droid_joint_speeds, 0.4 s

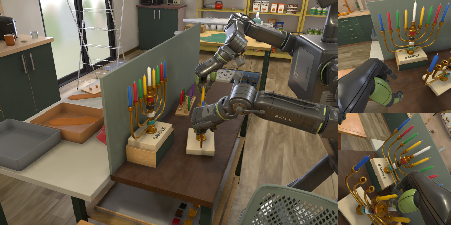R joints 109 4 -96 91 -111 83 -110, 500 74 1101, 7 -20 -98, 97 26 1, 0, tips 15 37 124, 16 58 125, 6 45 63, -10 42 56, -22 42 51. L joints 77 76 -70 94 110 -56 13, 504 328 1071, -9 -50 -86, -99 17 0, 20, tips 15 -23 124, 15 -71 126, 7 -43 74, -10 -40 66, -22 -39 60. Torso joints 454. Base. Camera 570 1166 1542, 6 -89 -45, -100 -6 0

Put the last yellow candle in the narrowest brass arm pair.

[-0.04, 0.00, -0.04, 0.02, -0.04, -0.03, 0.04, 1.00, 0.001, 0.010, -0.006, 0.001, -0.010, -0.002, 0.000, 0.000, 0.000, -0.001, 0.003, -0.001, 0.000, 0.000, 0.000, 0.00, 0.00, 0.00, 0.00, 0.00, 0.00, 0.00, 0.80, 0.000, 0.000, 0.000, 0.000, 0.000, 0.000, 0.000, 0.000, 0.000, 0.000, 0.000, 0.000, 0.000, 0.000, 0.000, 0.000, 0.000, 0.000, 0.000]
